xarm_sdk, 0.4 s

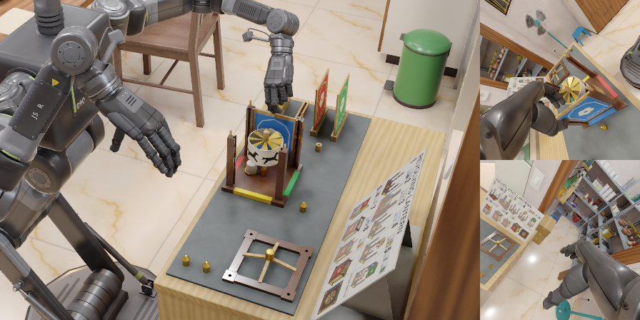R 416 -360 1366, 0 0 -100, 100 0 0, 96, tips 15 -12 123, 21 106 124, 4 106 125, -13 107 122, -28 104 102. L 472 303 1056, 25 -2 -97, -3 100 -3, 28, tips 15 -26 124, 24 -69 126, 6 -68 125, -10 -41 65, -22 -39 59. Base. Camera 867 -1164 2119, -25 73 -64, 94 35 3
right.set_servo_cartesian([415.6, -359.9, 1365.6, -179.9, 0.0, 90.0])
right.set_gripper_position(850)
right.move_thumb(14.9, -12.0, 123.1)
right.move_index(21.1, 105.6, 124.2)
right.move_middle(3.9, 106.3, 125.3)
right.move_ring(-12.5, 106.7, 121.6)
right.move_little(-28.2, 104.3, 102.2)
left.set_servo_cartesian([472.4, 303.5, 1056.4, -178.3, 14.2, -178.0])
left.set_gripper_position(246)
left.move_thumb(14.6, -25.6, 124.4)
left.move_index(24.0, -68.5, 125.6)
left.move_middle(6.3, -68.3, 125.2)
left.move_ring(-9.9, -41.2, 64.6)
left.move_little(-21.6, -39.1, 59.3)
base.move(0.0, 0.0, 0.0)

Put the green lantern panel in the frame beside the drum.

right.set_servo_cartesian([415.3, -359.6, 1365.9, -179.9, 0.0, 90.0])
left.set_servo_cartesian([496.3, 350.1, 1079.7, -178.7, 14.1, -161.3])
left.set_gripper_position(251)
left.move_thumb(14.7, -25.2, 124.4)
left.move_index(23.9, -68.8, 125.6)
left.move_ring(-9.9, -40.2, 65.6)
left.move_little(-21.4, -39.2, 59.5)
base.move(0.1, -0.1, 0.0)
